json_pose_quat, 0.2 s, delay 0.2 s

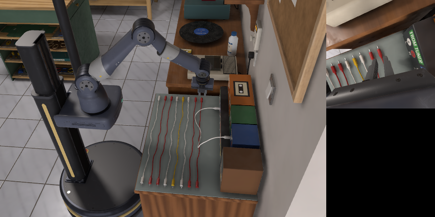R 605 164 75, 1 31 -95, 100 -6 -1, 18. Base. Camera 614 -1123 1154, -13 72 -68, 99 13 -5
{"arm": {"position": [0.605, 0.164, 0.075], "rotation": [0.110, -0.720, -0.676, -0.112], "gripper": 0.018}, "base": [0.000, 0.000, 0.000]}

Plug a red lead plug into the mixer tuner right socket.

{"arm": {"position": [0.602, 0.187, 0.054], "rotation": [0.113, -0.697, -0.700, -0.110]}}
